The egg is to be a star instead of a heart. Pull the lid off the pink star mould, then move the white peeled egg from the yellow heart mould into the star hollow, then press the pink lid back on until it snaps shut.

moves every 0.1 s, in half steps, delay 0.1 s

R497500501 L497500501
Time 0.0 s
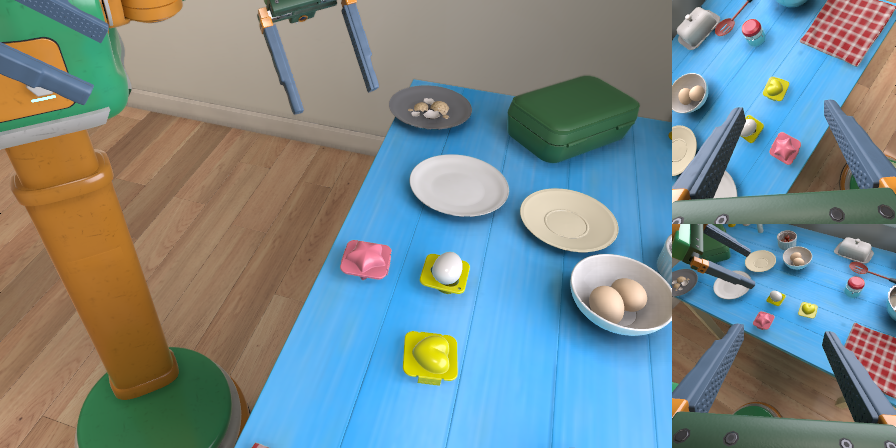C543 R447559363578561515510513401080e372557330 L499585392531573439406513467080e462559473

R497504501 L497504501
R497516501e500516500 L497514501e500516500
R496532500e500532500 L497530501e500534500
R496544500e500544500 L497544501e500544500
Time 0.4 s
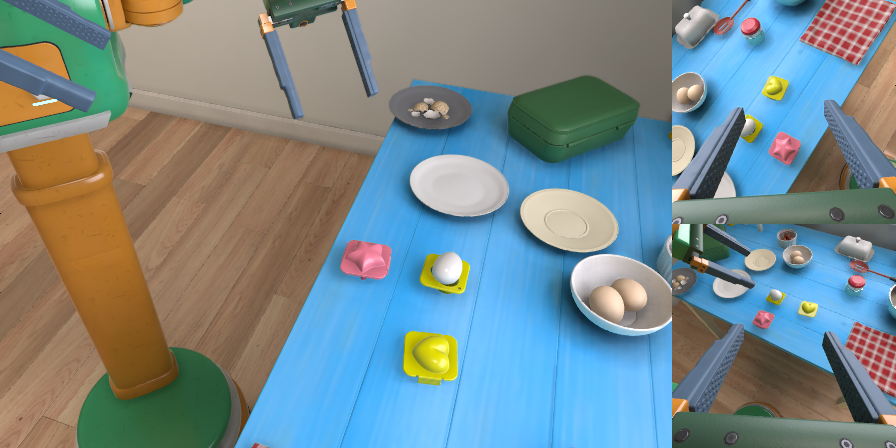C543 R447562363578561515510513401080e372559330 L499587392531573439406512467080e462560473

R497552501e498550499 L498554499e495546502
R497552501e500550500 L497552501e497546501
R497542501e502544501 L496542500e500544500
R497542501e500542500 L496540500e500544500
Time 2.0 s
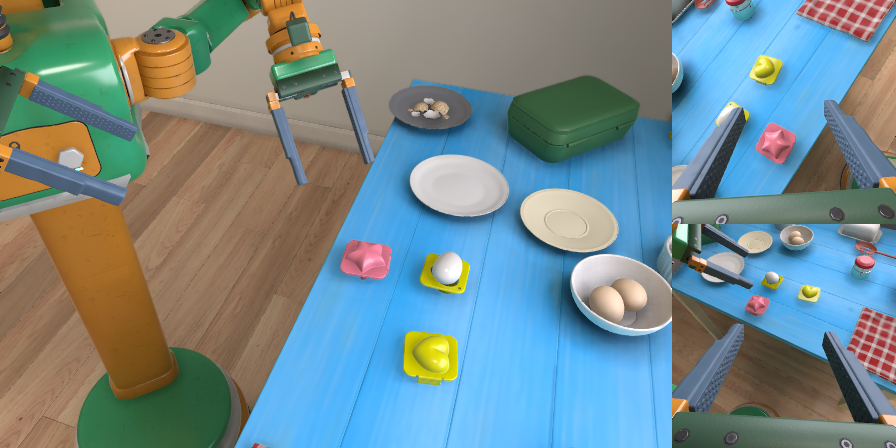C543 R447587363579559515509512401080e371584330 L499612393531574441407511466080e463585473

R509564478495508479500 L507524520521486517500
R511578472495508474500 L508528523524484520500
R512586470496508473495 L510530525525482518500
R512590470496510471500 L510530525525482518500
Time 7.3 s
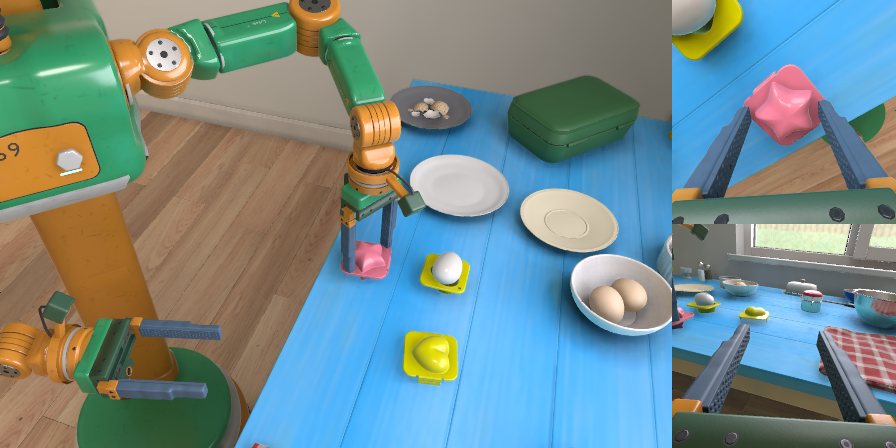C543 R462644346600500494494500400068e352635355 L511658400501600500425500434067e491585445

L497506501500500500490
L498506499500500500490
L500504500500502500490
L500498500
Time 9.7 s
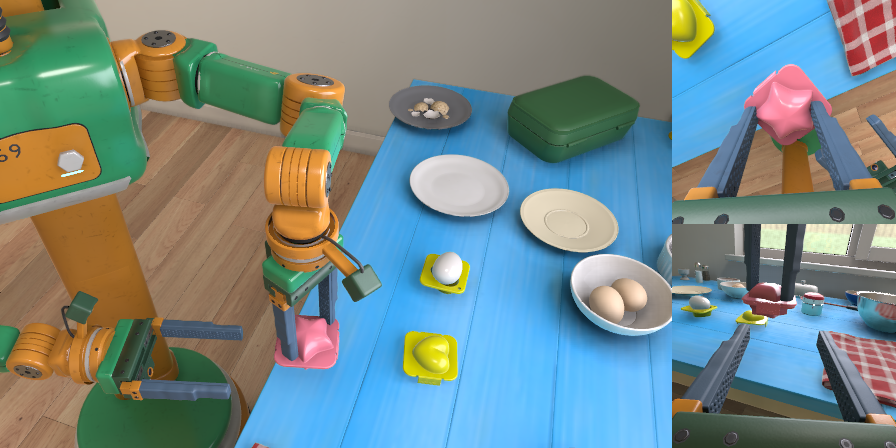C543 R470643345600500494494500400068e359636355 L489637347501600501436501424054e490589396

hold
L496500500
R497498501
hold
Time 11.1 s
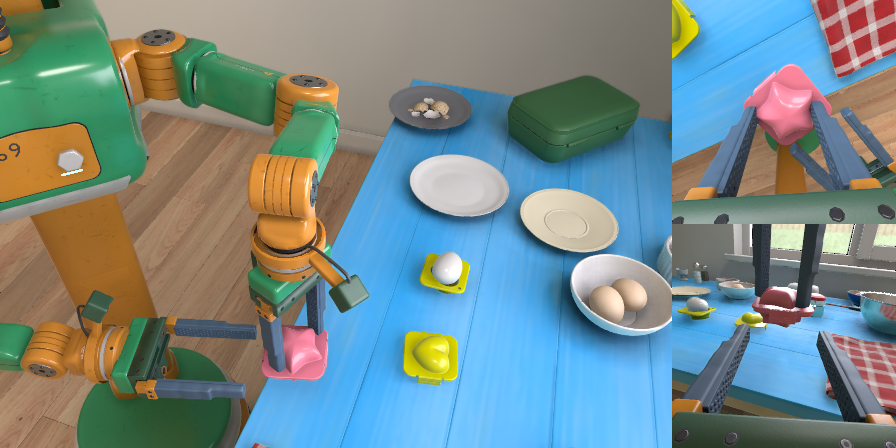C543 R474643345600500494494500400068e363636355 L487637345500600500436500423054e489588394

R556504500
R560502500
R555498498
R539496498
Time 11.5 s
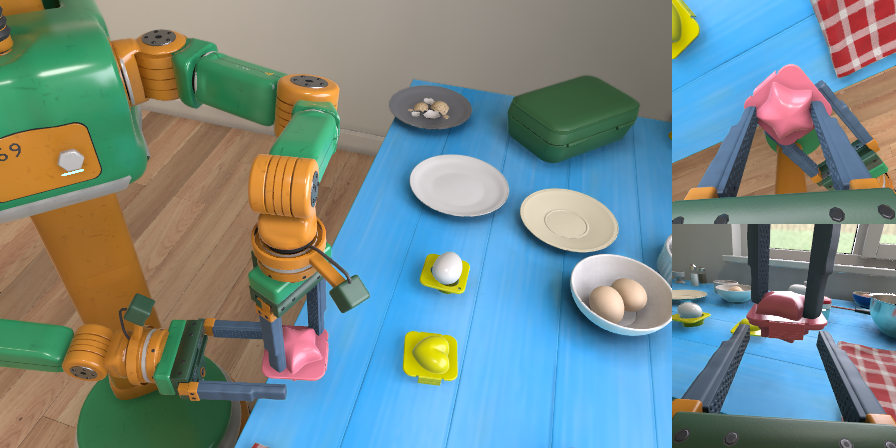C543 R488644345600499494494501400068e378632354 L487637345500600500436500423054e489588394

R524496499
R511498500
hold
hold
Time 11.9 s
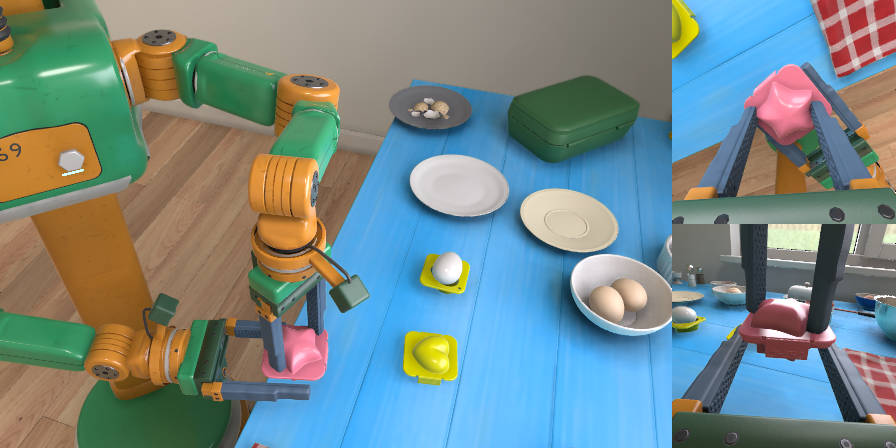C543 R491643345600499494494501400068e382630355 L487637345500600500436500423054e489588394

R497500501500500500460
R497498501500500500460
R497498501500500500460
R497498501500500500460
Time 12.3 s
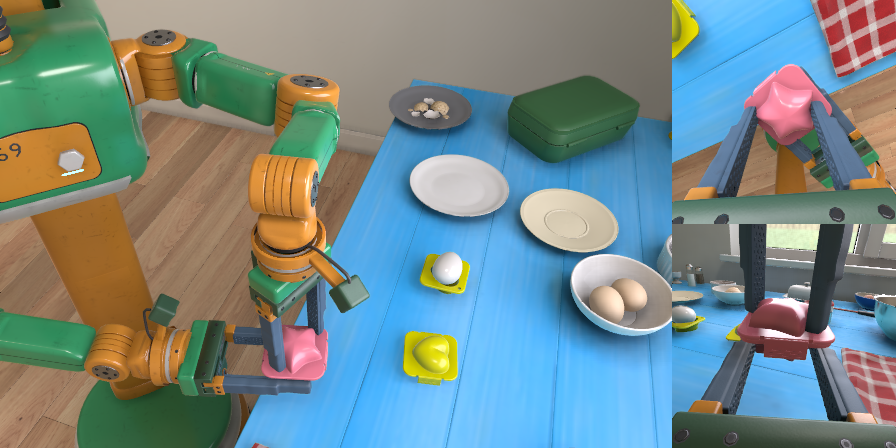C543 R491643344600500494494501400050e382629354 L487637345500600500436500423054e489588394

R497498501500500500490
R497498503500500500490
R497498503500500500490
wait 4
L497492501
L497484501
L497478501
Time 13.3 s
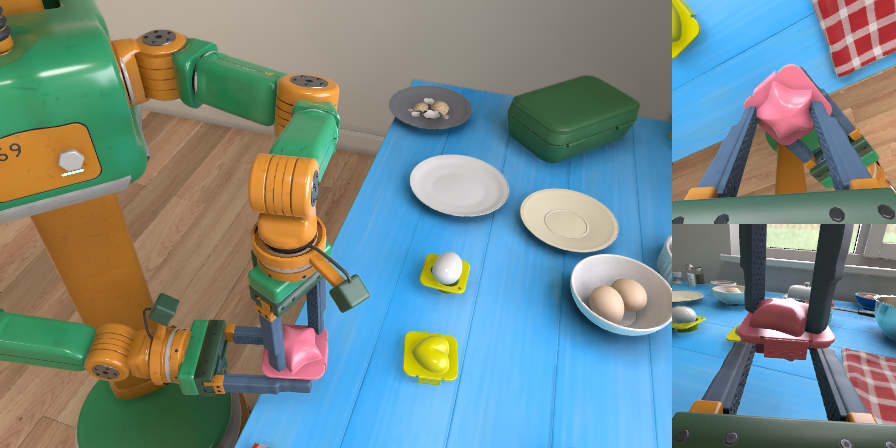C543 R492643345600500494494501400050e382629354 L487637345500600500436500423054e489588394

R496506500 L496474500
L496466500e496476494
L496462500e495470496
R497502501500500500490 L497464503e496474499
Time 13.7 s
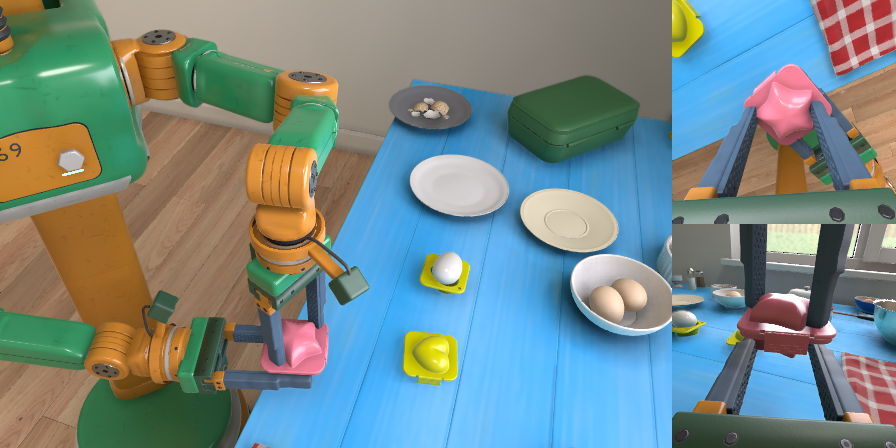C543 R491643344600500494494501400047e382629354 L487633344500600500436501423054e489586394

R497498501500500500490 L499474504e496482499
R497498501500500500490 L499486502
L497496501
hold
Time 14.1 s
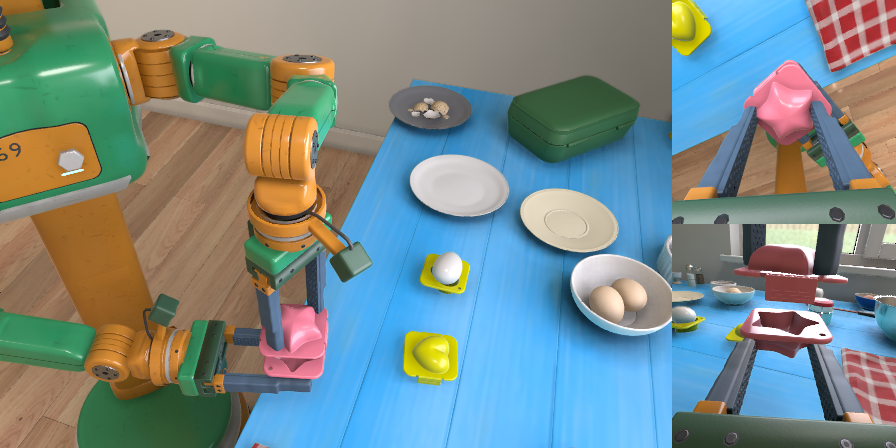C543 R491643344600500494494501400047e383629354 L487627345500600500436500423054e488581394

R497498503
hold
hold
hold
L504500512500498500500
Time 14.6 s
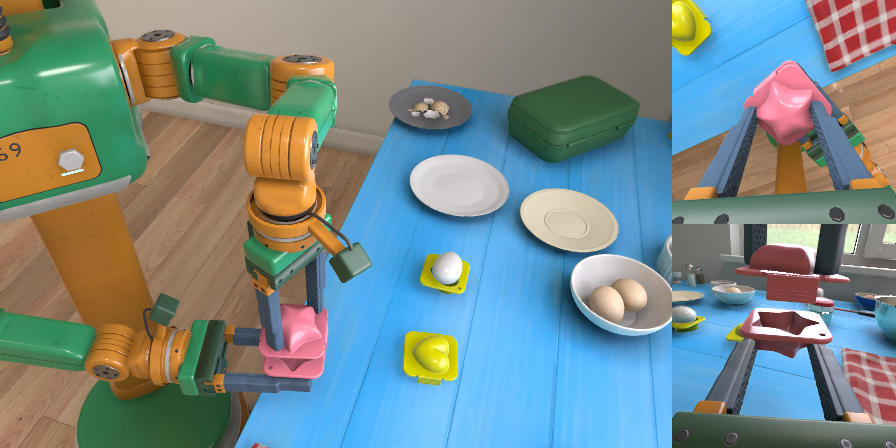C543 R491643345600500494494501400047e382629354 L487627345500600500436500423054e488581393

L511502526e513494527
L526504549500496500500
L540506569500496500500
L547512585502496501500
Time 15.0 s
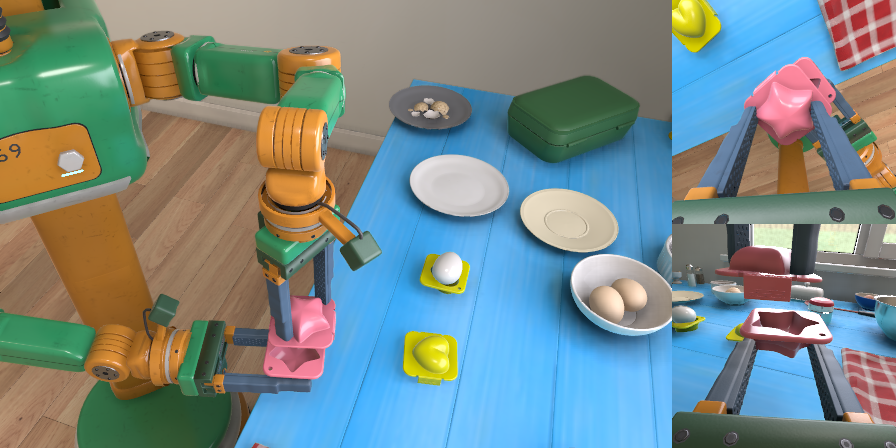C543 R491643344600500494494501400047e382630354 L490628350500600499437500422054e491581400

L548516592503494499500
L545520595503494499500
L541526598503494499500
L535532597502494501500
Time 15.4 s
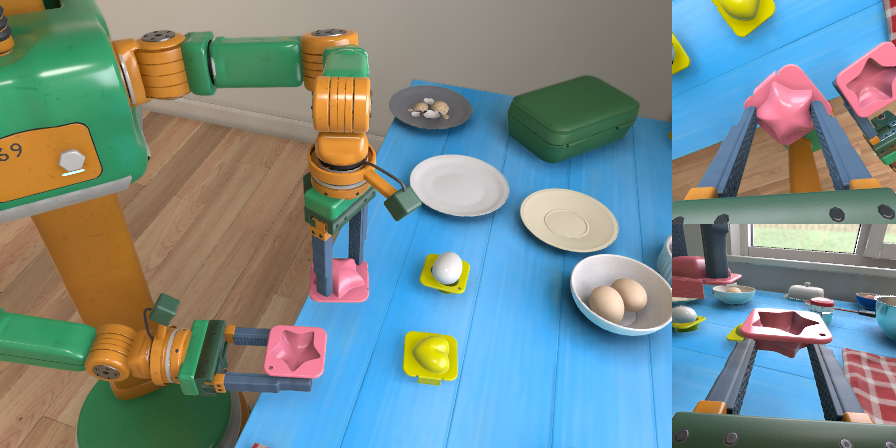C543 R492643345600500494494501400047e382629354 L501631369500600499440499420054e496584418

L530538595502494501500
L525544596
L522550592503496499500
L516564575503496499500
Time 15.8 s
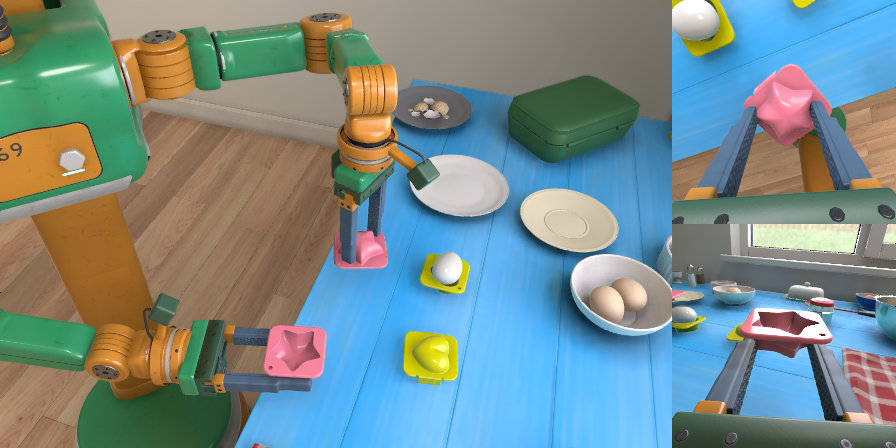C543 R491643345600500494494501400047e382629354 L508639389499600499443499418054e494588438

L510574551
L503566525501498498500
L499550508
L497534501
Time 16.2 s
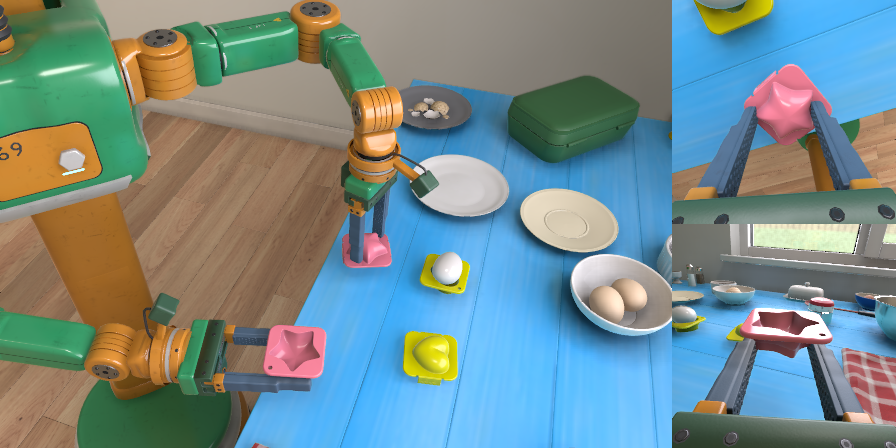C543 R491643345600500494494501400047e382629354 L511654401500600500445500416054e491589447

L498522499
L497510501
hold
hold
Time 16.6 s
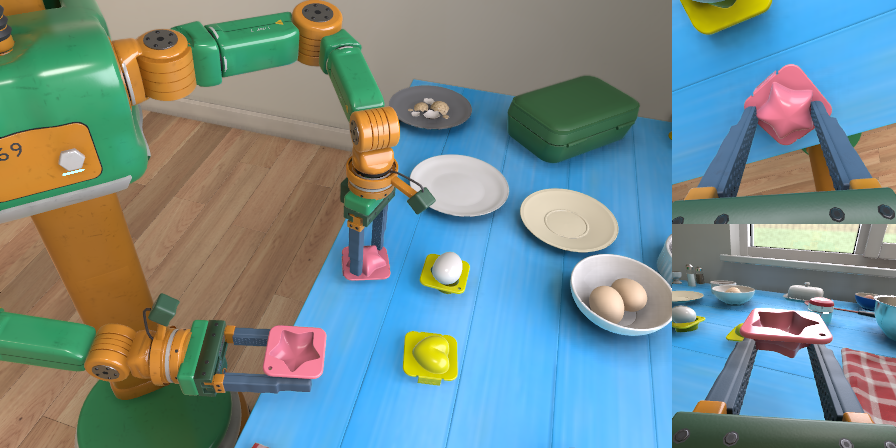C543 R491643345600500494494501400047e382629354 L511660401500600500445500416054e491589447

hold
L498498499500500500526
hold
hold
hold
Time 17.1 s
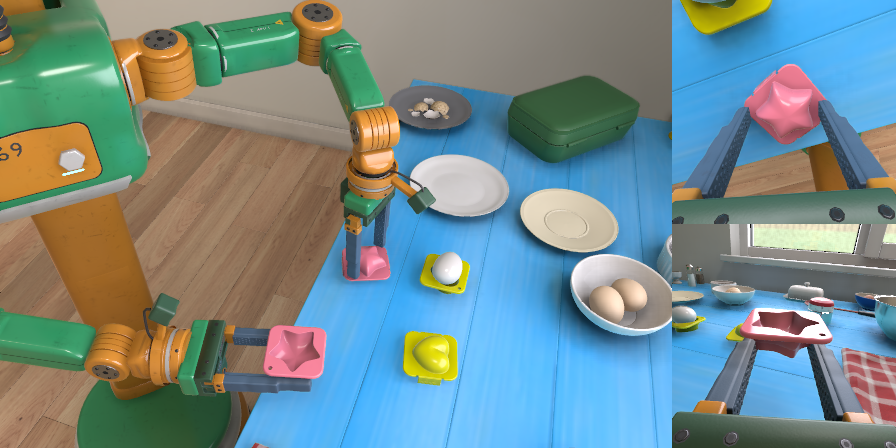C543 R491643345600500494494501400047e382629354 L511660401500600500445500416079e491589446

L497494501
L497484503
L494464504499500497500
L492442505499500497500
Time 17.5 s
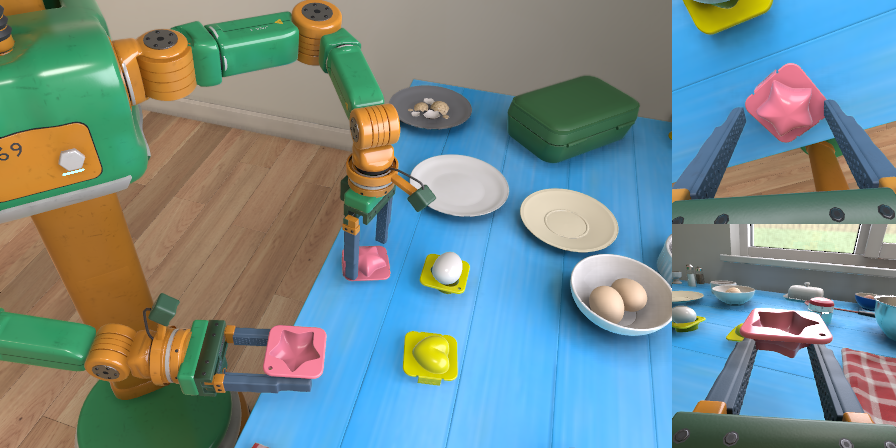C543 R491643345600500494494501400047e382629354 L511658401500600500446500416080e491589447

L500432504495498492500
L515434499490496481500
L528448494485496473500
L537464489483496472500
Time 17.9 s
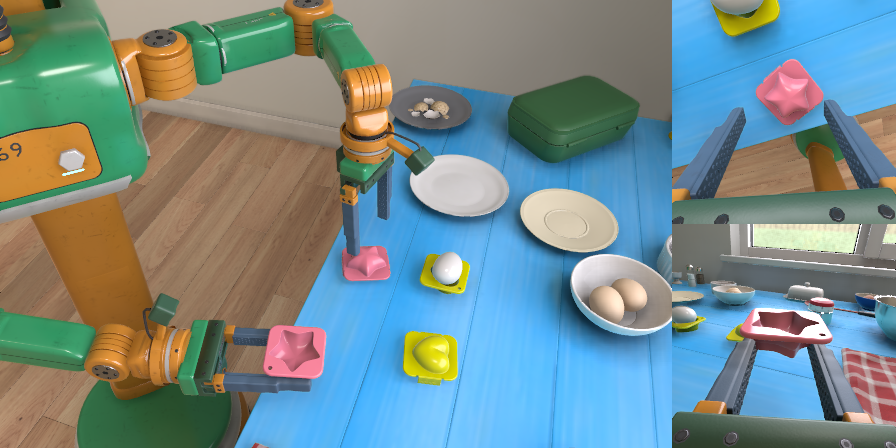C543 R491643345600500494494501400047e382629354 L512645401508600495447501415080e488588451

L541478488483496472496e489506517
L543486489484494470500e488506519
L543488489482494469500e488506519
L543490489482496469500
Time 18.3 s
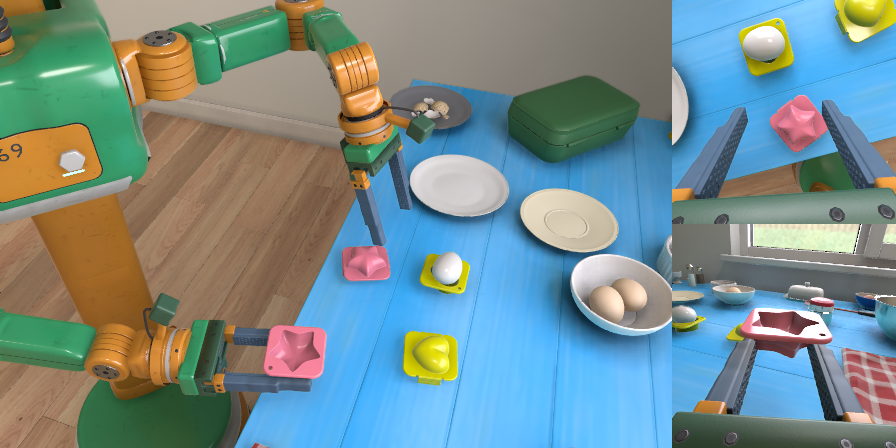C543 R491643345600500494494501400047e382630354 L521640399530594484450501413076e485588456

L543494489482496469500
L541496488482494469500
L541506488484494470496
L539520487485494473500
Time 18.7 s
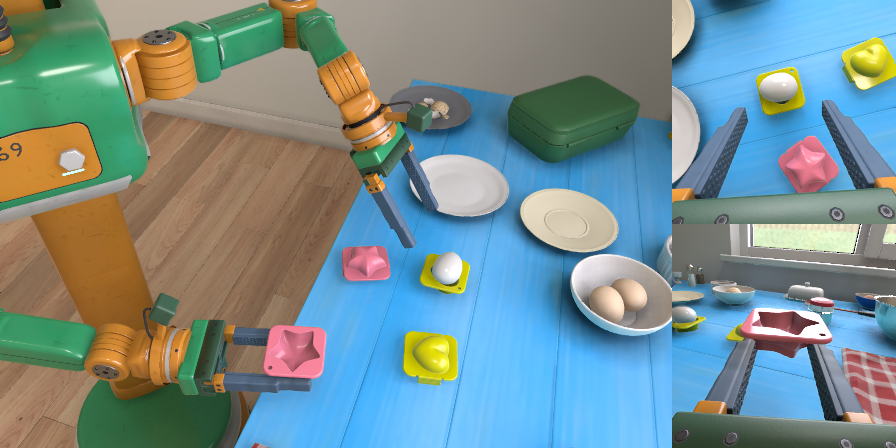C543 R491643345600500494494501400047e382630354 L531638396550582474453501411076e482589459

L530528490487498478500
L513528494492500488500
L503520499
hold
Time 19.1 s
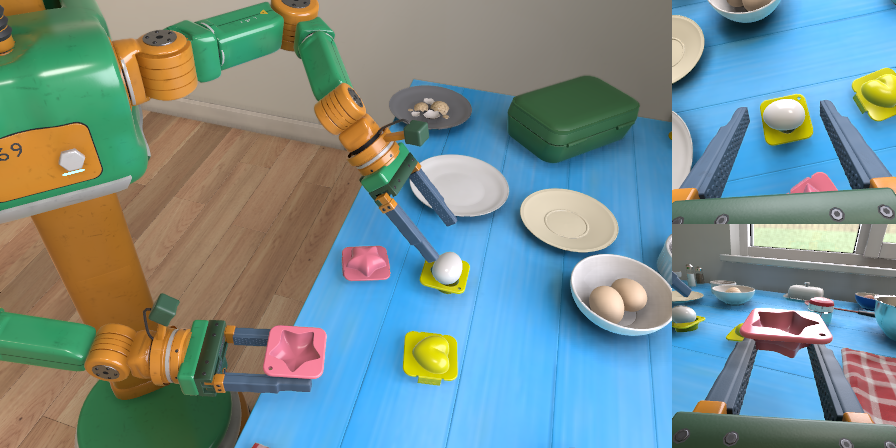C543 R491643345600500494494501400047e382630354 L538644394563571469455500410072e482590459

L497500501501500498500
hold
hold
hold
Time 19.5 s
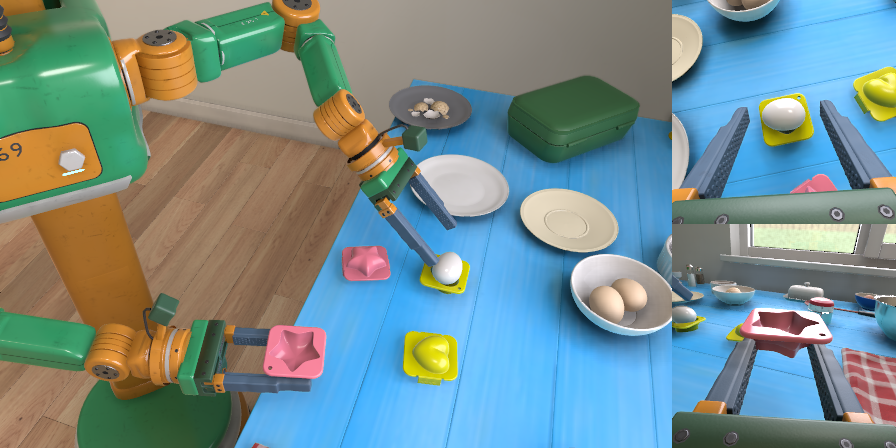C543 R491643345600500494494501400047e382630354 L538645394564570469455500410072e483590459

L500506500
L504516500500500500494
L510528497
L513536494500502500500
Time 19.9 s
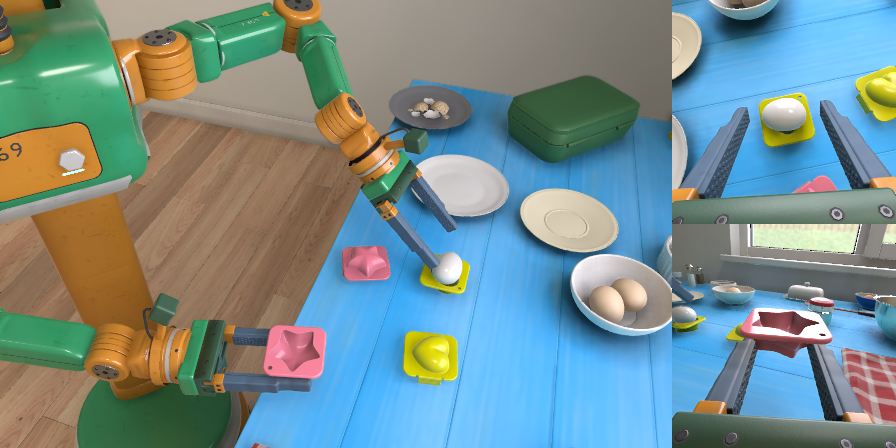C543 R491643345600500494494501400047e382630354 L539647394564571469455500410066e484590457

L512538496
L507532498
L503524499
L500516500
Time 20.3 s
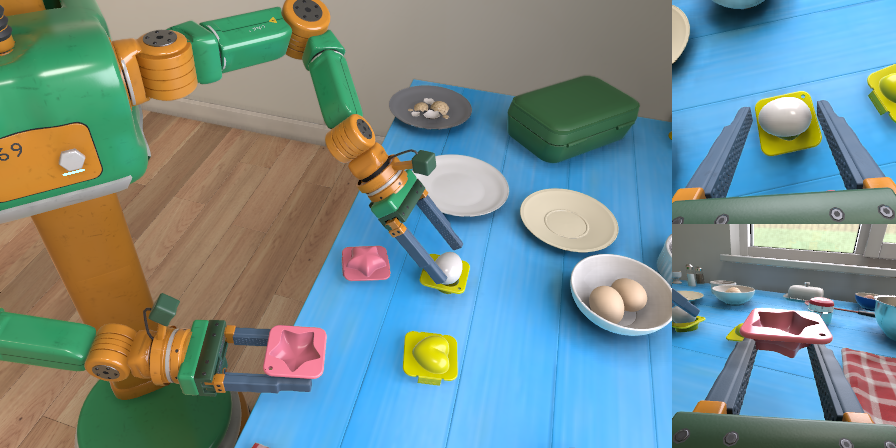C543 R491643345600500494494501400047e382630354 L542654393563571468455500411066e486591455

hold
hold
hold
L498500499500502500497
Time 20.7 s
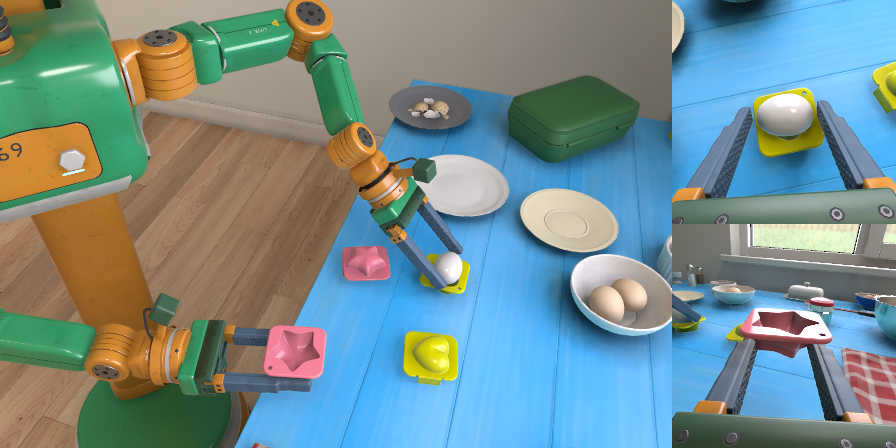C543 R491643345600500494494501400047e382630354 L542657393563571468455500411066e487591454

L498500499500502500496
L497498501500500500500
L497498501500500500497
hold
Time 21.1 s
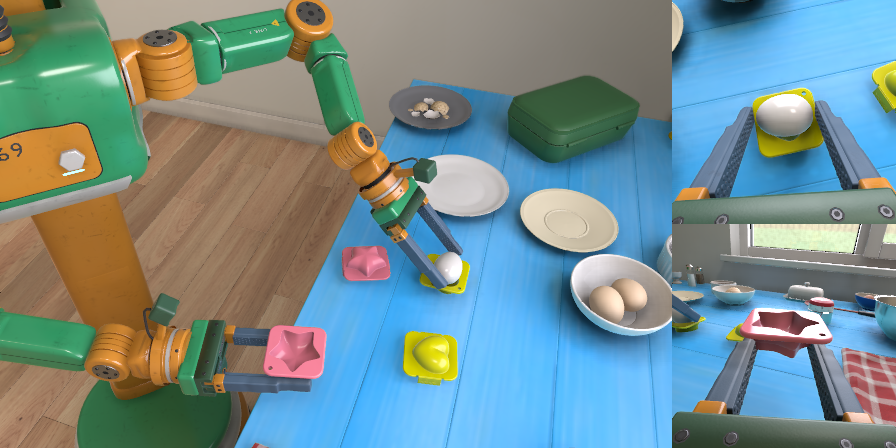C543 R491643345600500494494501400047e382630354 L542657393563571468454500411059e487591454

L497498501500500500497
hold
L497498501500500500497
hold
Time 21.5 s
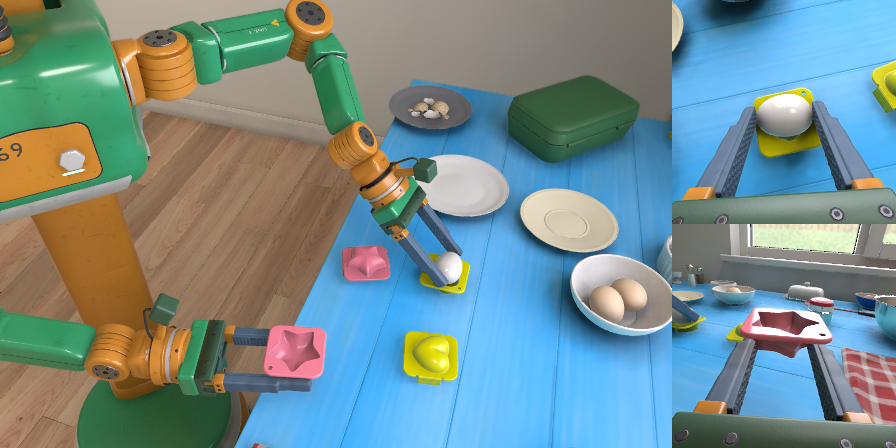C543 R491643345600500494494501400047e382630354 L542657393563571468454500411053e487591454

L497500501500500500497
hold
L497498501498500499497
hold
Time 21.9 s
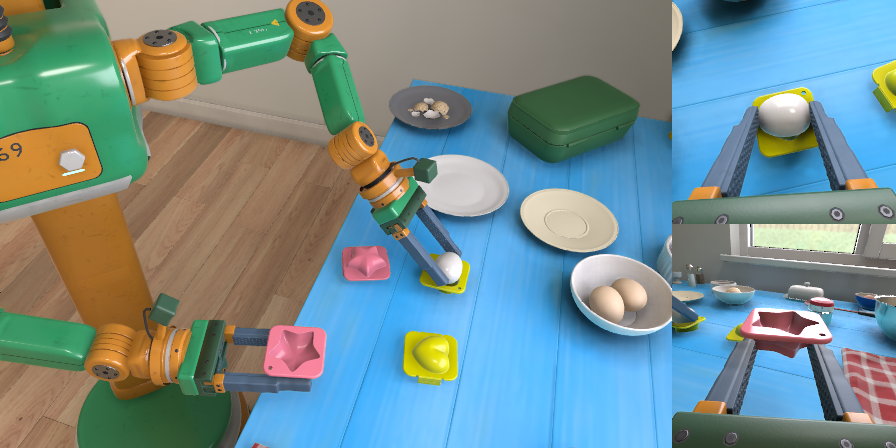C543 R491643345600500494494501400047e382630354 L542657393563571468454500411048e487591454

hold
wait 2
L498490499
L498478499
L497456501501504498500
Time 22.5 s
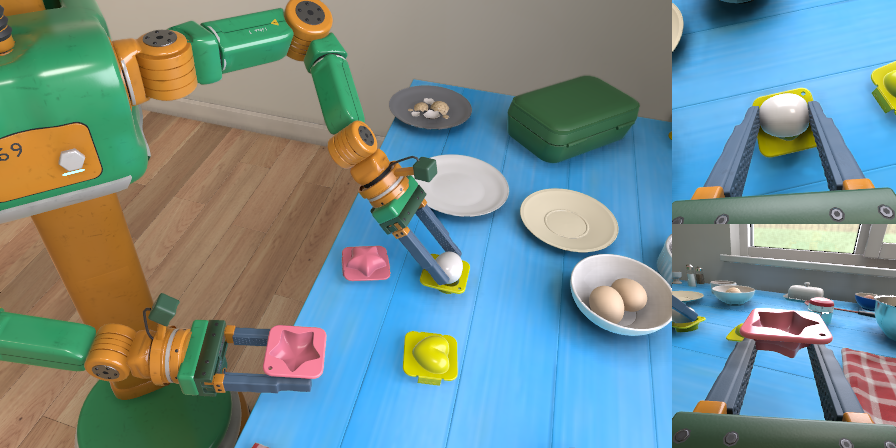C543 R491643345600500494494501400047e382630354 L542656393563571467454500411048e487591454

L496432499501510498500
L493414495500518500500e479494526
L490400492500526500500
L479402481499532497500
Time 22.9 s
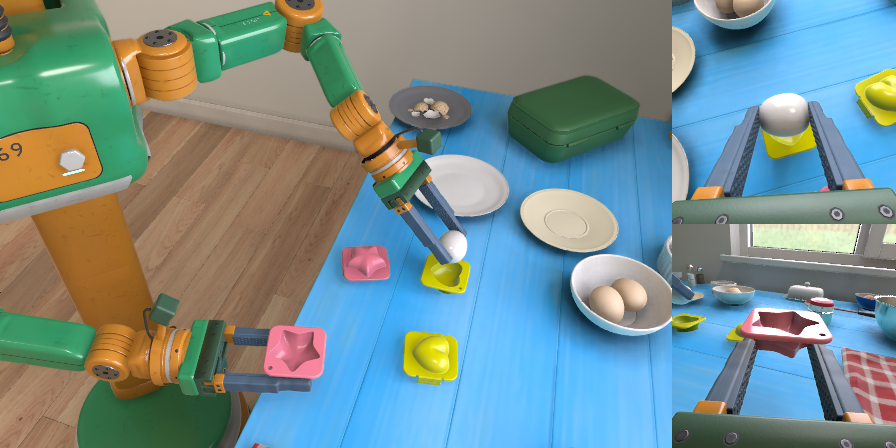C543 R491643345600500494494501400047e382629354 L542643392560571463448500415048e483589459

L463422464499536497500
L447444449498538499500
L433466440498540499500
L425480432498540499500
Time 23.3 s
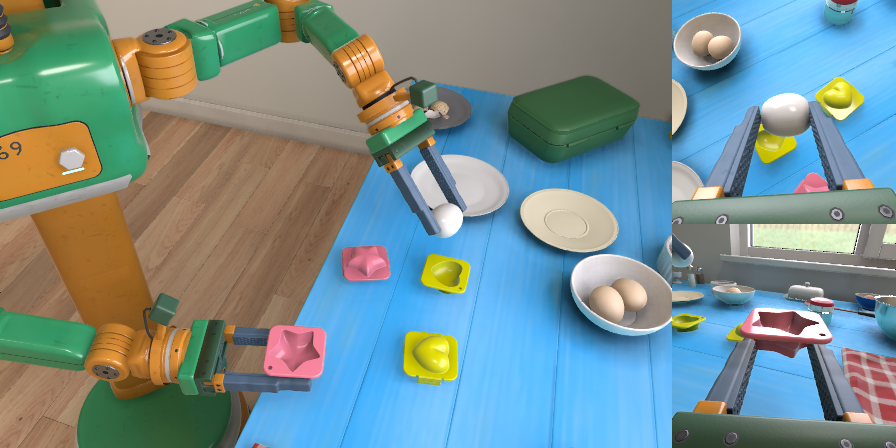C543 R491643345600500494494501400047e382629354 L535626385549571449428500431048e481587461

L420488430500540500500
L416492429500540500500
L414494428499540502500
L416494429497540501500
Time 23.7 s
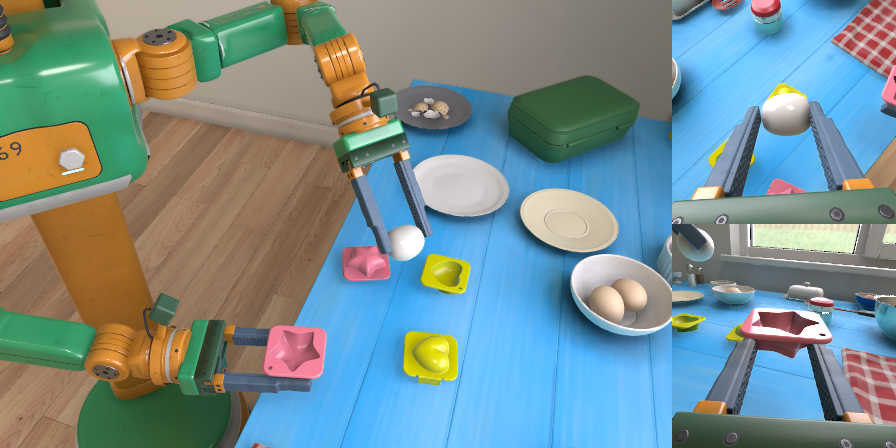C543 R491643345600500494494501400047e382629354 L519623371533571438411501454048e485587456

L416494429497540501500
L415494431499540502500
L415494431500540500500
L418502434498536499500
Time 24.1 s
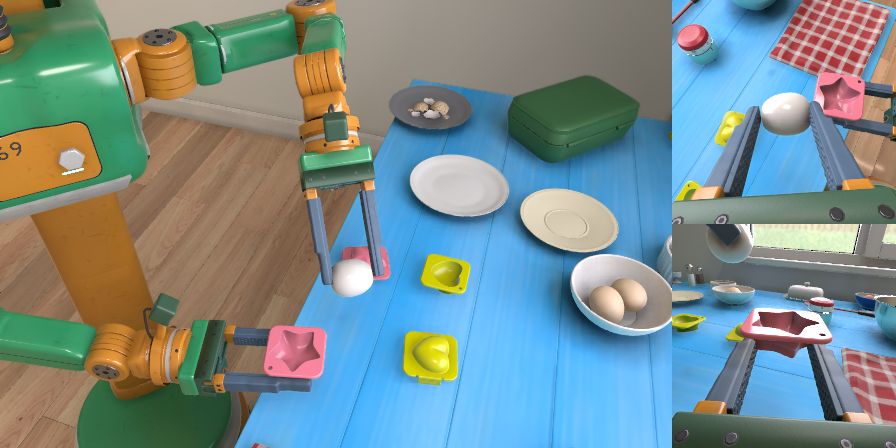C543 R491643345600500494494501400047e383629354 L502622355513571431402500482048e491587447

L426516441497534501500
L447526460499524502500
L472530483499512502500
L489522496
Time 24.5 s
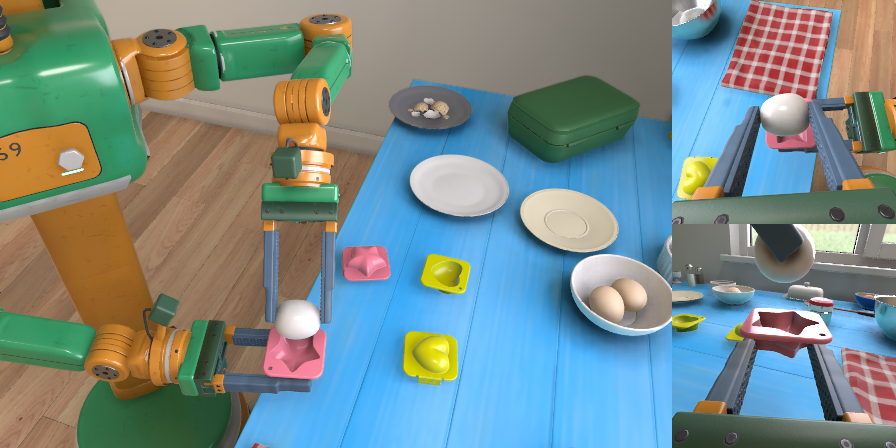C543 R491643344600500494494501400047e382629354 L487625343497571430400501505048e495588435

L496510500
hold
hold
hold
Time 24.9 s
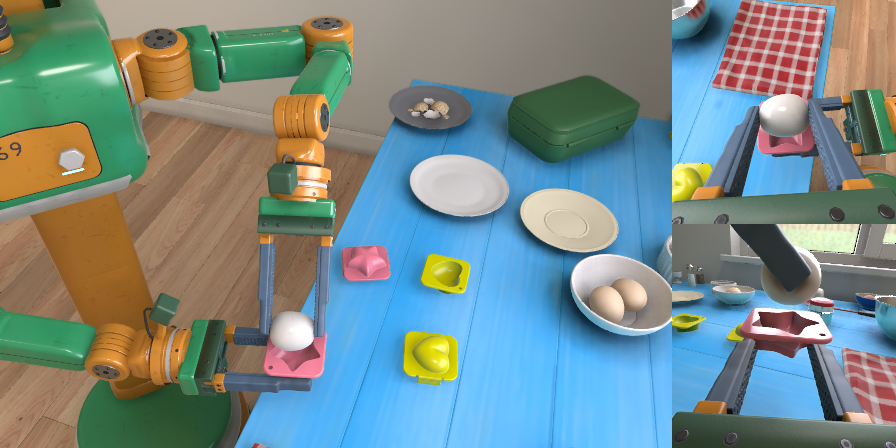C543 R491643345600500494494501400047e382629354 L486628342496571430400500506048e495589435

L497506501
L497512501
L497518501
L499520502
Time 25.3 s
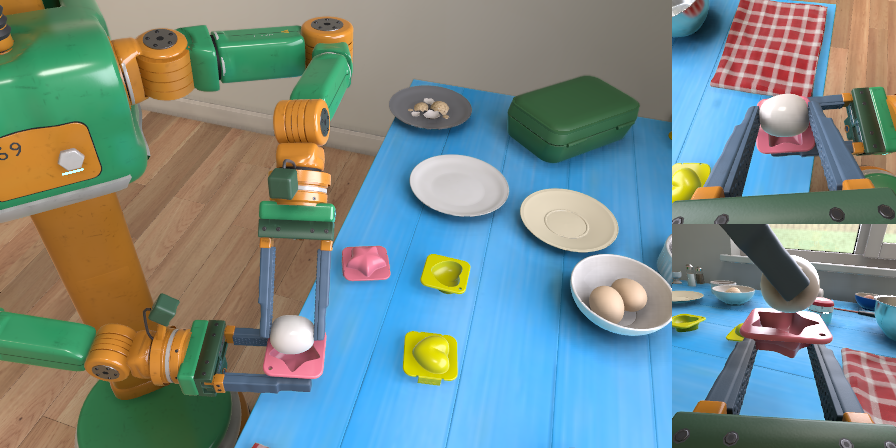C543 R491643345600500494494501400047e383629354 L486630342495571430400500506048e495589435

L500518500
L498514499
L497508501
hold
